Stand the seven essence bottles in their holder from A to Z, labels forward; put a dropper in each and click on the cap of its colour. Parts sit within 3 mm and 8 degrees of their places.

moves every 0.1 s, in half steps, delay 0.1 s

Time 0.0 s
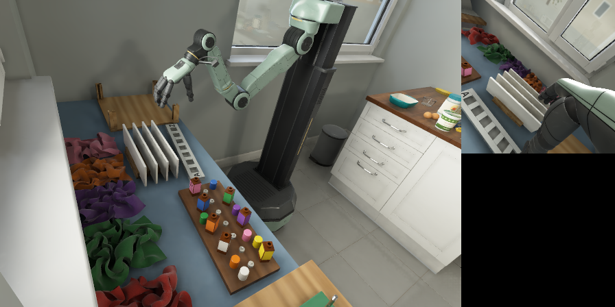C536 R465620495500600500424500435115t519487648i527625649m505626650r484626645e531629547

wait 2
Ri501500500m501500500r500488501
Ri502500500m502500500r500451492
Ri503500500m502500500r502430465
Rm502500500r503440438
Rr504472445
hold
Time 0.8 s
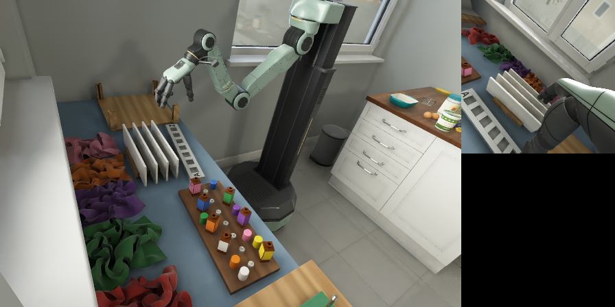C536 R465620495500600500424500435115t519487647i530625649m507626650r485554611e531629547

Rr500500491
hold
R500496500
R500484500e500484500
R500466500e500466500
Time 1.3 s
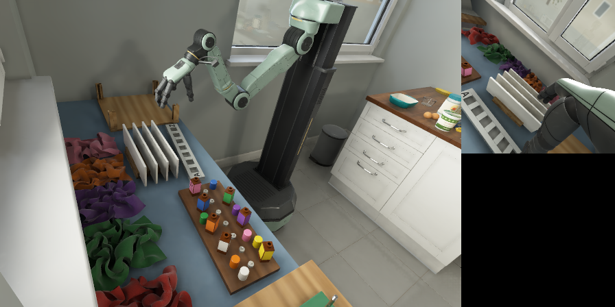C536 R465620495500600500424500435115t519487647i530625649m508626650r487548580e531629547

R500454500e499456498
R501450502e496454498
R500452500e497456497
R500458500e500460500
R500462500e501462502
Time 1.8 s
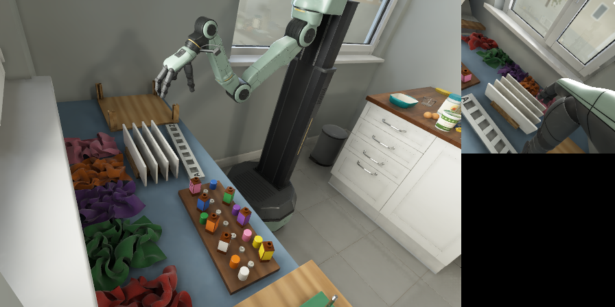C536 R465608495500600500424500435115t519487647i530625649m508626650r487548580e530618547

R500460500e500460500
R500460500e500460500
R500466500e503464500
R500476500e507470505
hold
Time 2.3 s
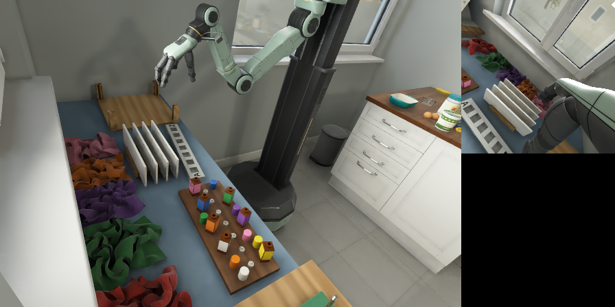C536 R465597495500600500424500435115t519487647i530625649m508626650r487548580e530607547

hold
hold
hold
hold
B501500501
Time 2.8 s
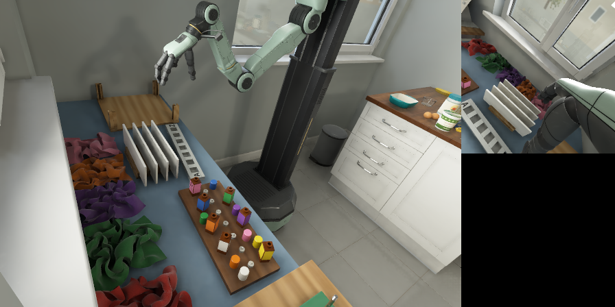C536 R465596495500600500424500435115t519487647i530625649m508626650r487548580e531605547

B505500507
B513500518
B521501530
R498504491 B528501540
B534501546
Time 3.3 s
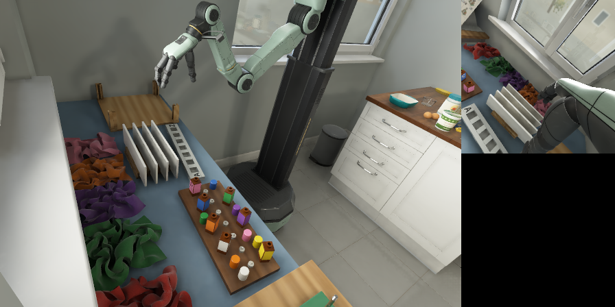C536 R467595485500600499427500431115t519487647i530625649m508626650r487548580e530605540

B539502553
R502500499 B542502560
B544502561
B544502560
B543502559
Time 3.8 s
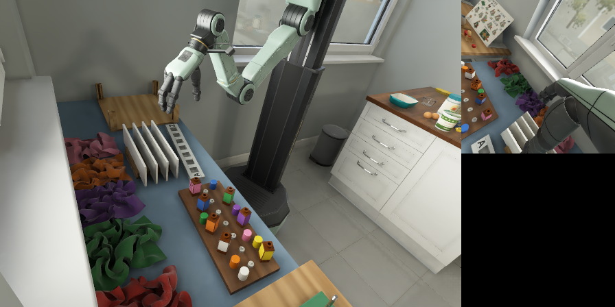C536 R479596441500600500443500418115t519487647i530625649m508626650r487548580e529605509

B540502555
B535502549
B529501541
B523501530
R499496504 B515501521
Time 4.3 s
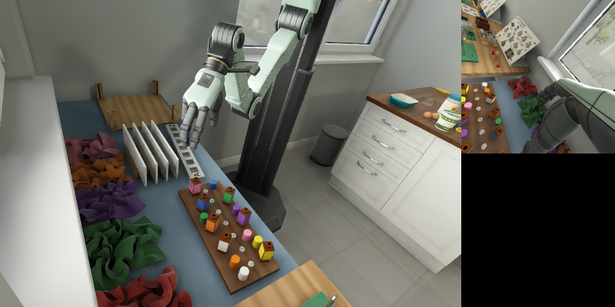C536 R499596403500600500460500408115t519487647i530625649m508626650r487548580e535605480

R497498505 B507501510
R497498507
hold
hold
hold
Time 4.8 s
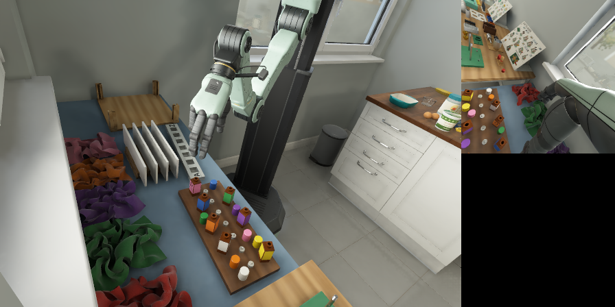C536 R503596398500600500464500407115t519487647i530625649m508626650r487548580e536605475

hold
hold
hold
E494501
E474505
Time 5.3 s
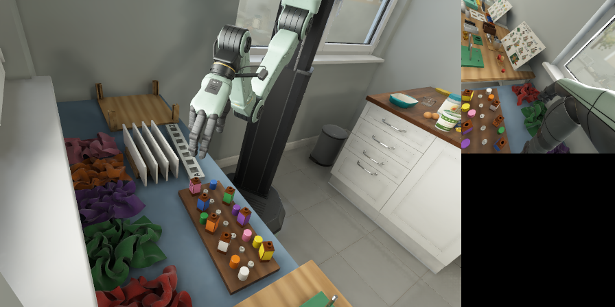C536 R503596397500600500464500407115t519487647i530625649m508626650r487548580e536605475

E445511
E422515
E419516
E438512
hold
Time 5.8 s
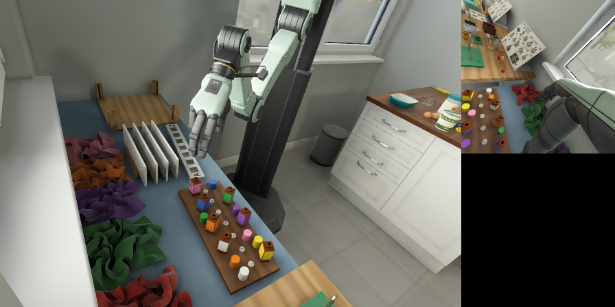C536 R503596397500600500464500407115t519487647i530625649m508626650r487548580e536605475

hold
hold
hold
hold
hold
R502500499500502500500i500499500
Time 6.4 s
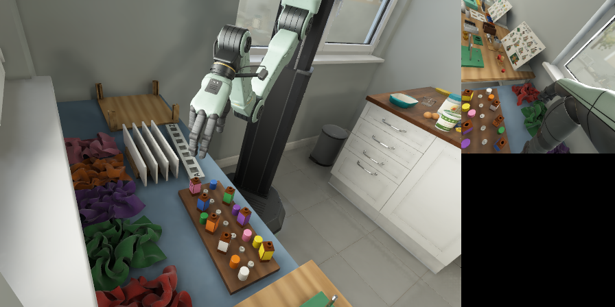C536 R503596397500600500464500407115t519487647i530625649m508626650r487548580e536605475

R511500485502508499500t500504501i500494501m500496500
R524500468505516497500t500507501i500491501m500493500
R539500448509528496500t500510501i500489500m500490500
R549502431509536496500t500510500i500489500m500489500
R557516421510542493500t500510500i500490500m500489500
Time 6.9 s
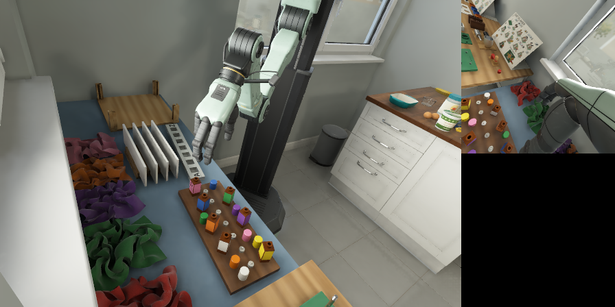C536 R509596389504600505449506414100t520496649i530613650m508617650r487548580e540602469

R558536420509544491500t500510500i500490500m500489500
R547566435507536493500t500511500i500489500m500489500
R533590457504524495500t500511500i500489500m500489500
R517596476500514497500t500511500i500489500m500489500
R509590489499508498500t500510500i500495500m500489500
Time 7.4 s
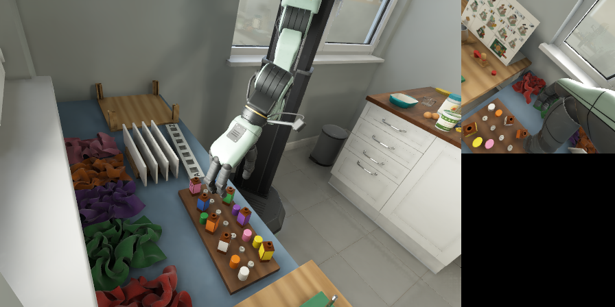C536 R522612372513599510426516435067t520512649i530596650m508599650r487548580e551596460

R505572497t500509500i500495500m500495500
R502552499t500502500m500495500
R500526500498500501500t500503500
R498510501i500498500
Rt500510499i500495499m500495499r500501497
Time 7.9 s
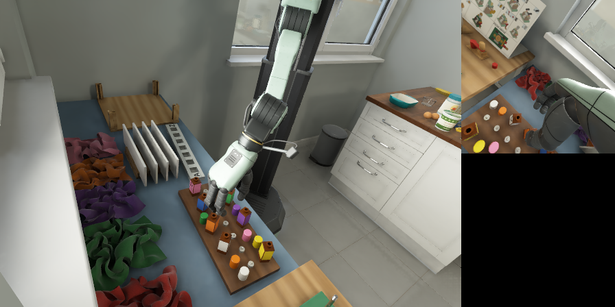C536 R523627371513599509424516437050t520521649i530590650m508589650r487548580e554601464

Rt500501500i501500500m501500500r500500499
R500496500m500501500
R501482502r500500502
R506468505498500501500i500501500r500500501
R524470527495496506500
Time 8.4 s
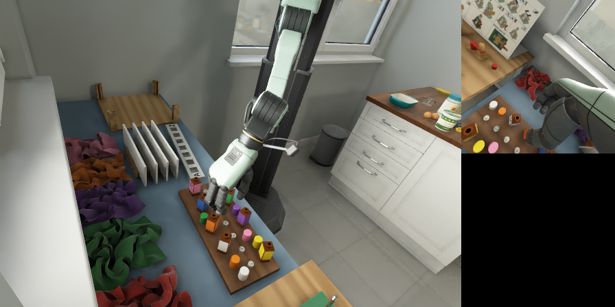C536 R523624371513599509424516437047t520523649i531589650m508589650r487548580e554601464

R543482551494494512500
R556502566490492514500
R562520571489492515500
R551554562492494513500
R537586545496494508500
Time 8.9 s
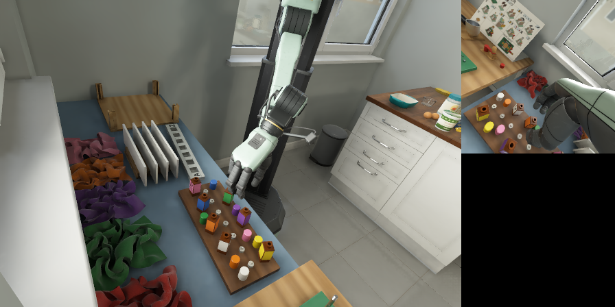C536 R535624386501600499427500431047t520523649i531589650m508589650r487548580e562615477

R521596527498496504500
R509586513
R503566505
R501548502500500500500
R500526500
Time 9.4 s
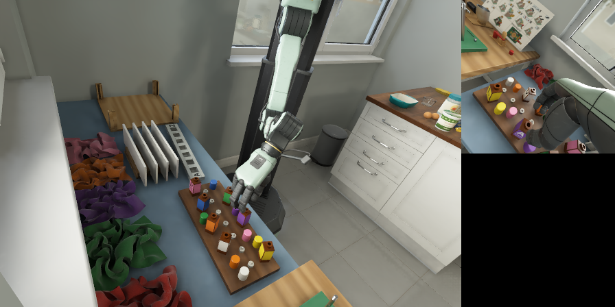C536 R539645391498600498429497430047t520523649i531589650m508589650r487548580e567626493

hold
hold
hold
R501514502t500503500i500497500m500497500
R502530503t500506500i500495500m500495500
R501540502i500495500
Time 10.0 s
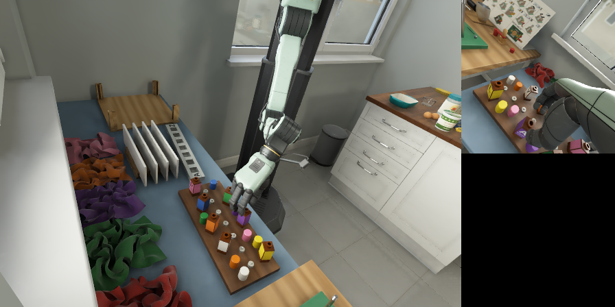C536 R539649391498600498429497430047t520523649i531589650m508589650r487548580e567627495

R500540500t500505500i500495500m500495500
R500532500t500504500i500495500m500495500
R501520502t500504500i500495500m500495500
R501510502t500504500i500495500m500495500
R500504500t500505500i500495500m500495500
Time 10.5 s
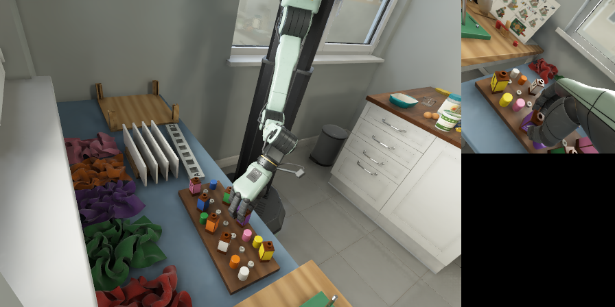C536 R539658391498600498429497430031t520531649i531580650m508580650r487548580e568629498

Rt500501500i500499500m501500500
Rt500508498i499497499m500498499r500500499
Rt501515496i499494498m500494497r500500496
Rt501519494i499491497m499491496
R500496500r500500496
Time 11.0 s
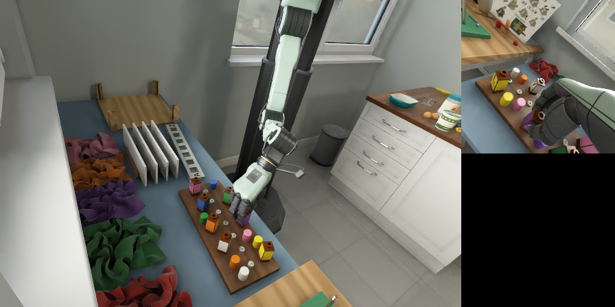C536 R539658391498600498429497430026t520534649i531578650m508578650r487548577e568629498

R500478500t502519495i499490497m499490497r500500497
R497456502r500500497
R488432514500502500500m500491497r500500497
R476418532500506500500r500501497
R456422556502510499500
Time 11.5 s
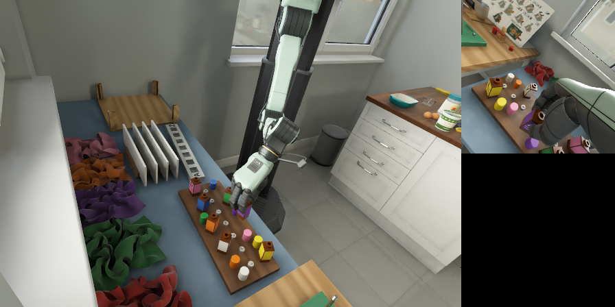C536 R538647393498600497428496431025t520534649i531577650m508578650r487548572e567628497

R439436577502512499500r500501497
R429456590502514499500
R424474597503516500500
R421486600503516500500r500501498
R421496600503516500500
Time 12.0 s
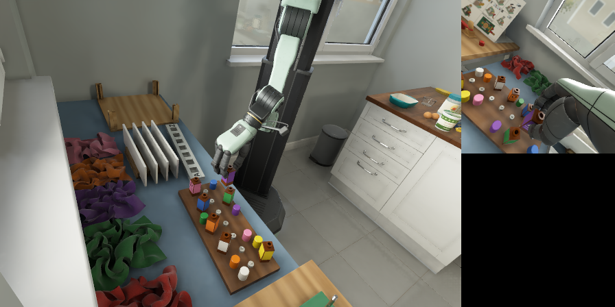C536 R520634416498600497420497440025t520534649i531577650m508578650r487550569e562630503

R421508600503518500500
R423518599503518500500r499501500
R424530597501516502500
R430546591501514502500
R445562571501512502500
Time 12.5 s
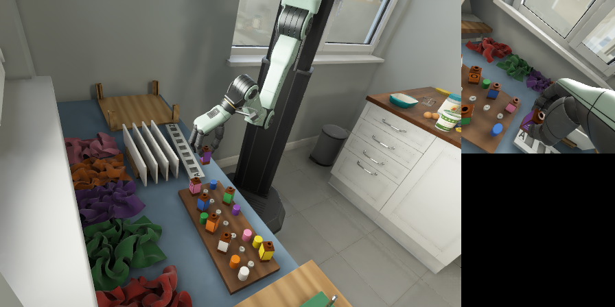C536 R499638443498600498412497453025t520534649i531577650m508578650r486551568e560635518

R463574548503510500500
R481566525
R494550509
R500530503
R501516502
